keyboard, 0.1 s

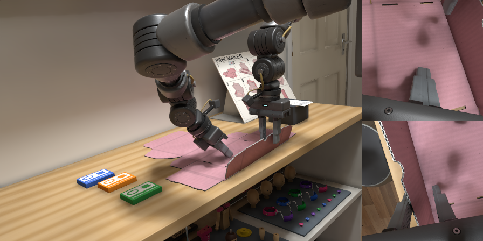R 237 337 991, -1 100 1, -72 -1 69, 33. L 106 366 972, 58 76 29, 43 2 -90, 0. Base. Camera 384, -2 25 97, 100 9 0

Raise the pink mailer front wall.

R> x1
